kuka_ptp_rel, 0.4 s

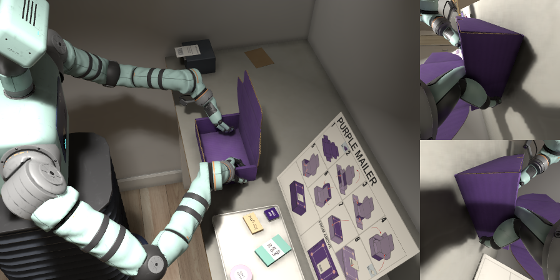R joints 43 32 -46 93 50 -51 -27, 563 -59 875, 66 -9 -75, 12 99 -1, 19, tips 12 24 104, 18 55 104, 4 55 106. L joints 30 33 -24 94 69 -59 -56, 564 160 874, 66 6 -75, -8 100 2, 23, tips 13 -22 105, 17 -58 106, 4 -57 106. Torso joints 284. Base. Camera 305 -824 1956, 13 65 -75, 98 -20 0

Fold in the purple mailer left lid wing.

R: PTP_REL {A1 1.73, A2 4.40, A3 2.68, A4 13.16, A5 4.34, A6 -12.48, A7 10.07}
R: GRIP(63.5)
R: SET_thumb({thumb_x -0.1, thumb_y -23.0, thumb_z 0.3})
R: SET_index({index_x 0.0, index_y 24.0, index_z 0.1})
R: SET_middle({middle_x 0.0, middle_y 22.1, middle_z 0.9})
L: PTP_REL {A1 0.67, A2 5.89, A3 1.55, A4 12.70, A5 2.58, A6 -8.65, A7 13.00}
L: GRIP(54.6)
L: SET_thumb({thumb_x -0.1, thumb_y 15.5, thumb_z 0.0})
L: SET_index({index_x 0.0, index_y -16.4, index_z -0.4})
L: SET_middle({middle_x 0.0, middle_y -15.9, middle_z -1.0})
